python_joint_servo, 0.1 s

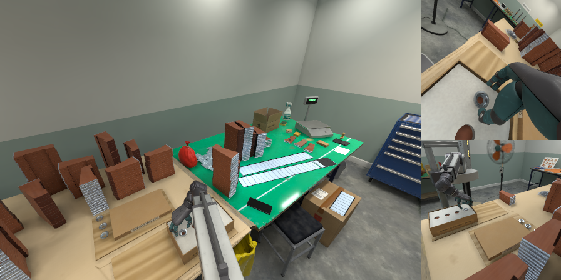R joints 32 80 45 35 -96 -113, 492 -157 108, 0 2 -100, 17 99 2, 51, tips 15 12 122, 24 79 123, 6 79 123, -8 28 68, -17 30 60. Torso joints 696. Base. Camera 18 106 904, 63 -62 -48, -70 -71 0
arm.servo_j([0.557, 1.398, 0.045, 0.611, -1.668, -1.978])
arm.gripper.move(0.051)
arm.move_thumb(0.015, 0.012, 0.122)
arm.move_index(0.024, 0.079, 0.123)
arm.move_middle(0.006, 0.079, 0.123)
arm.move_ring(-0.008, 0.028, 0.068)
arm.move_little(-0.017, 0.030, 0.060)
torso.move(0.696)
base.move(0.000, 0.000, 0.000)

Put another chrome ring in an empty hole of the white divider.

arm.servo_j([0.516, 1.430, 0.046, 0.634, -1.639, -1.885])
arm.gripper.move(0.053)
arm.move_thumb(0.015, 0.013, 0.122)
arm.move_index(0.024, 0.082, 0.123)
arm.move_middle(0.006, 0.081, 0.123)
arm.move_ring(-0.009, 0.029, 0.074)
arm.move_little(-0.018, 0.031, 0.069)
